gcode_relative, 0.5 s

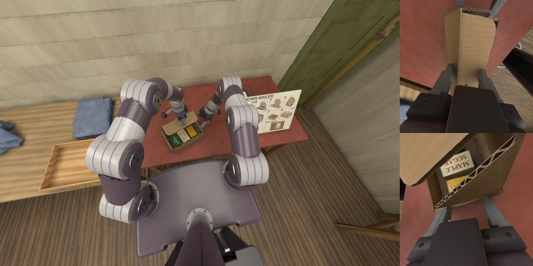R 493 -133 90, -8 53 -84, 98 20 3, 70. L 463 -12 213, 0 1 -100, -97 -24 -1, 56. Base. Camera 3 -17 907, 44 -11 -89, -24 -97 0

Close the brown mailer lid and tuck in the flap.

T1 G91 G1 X-2.2 Y5.3 Z1.5 A1.1 B-3.9 C8.1 S70.0
T2 G91 G1 X6.8 Y2.7 Z4.6 A-0.3 B0.4 C2.4 S56.0
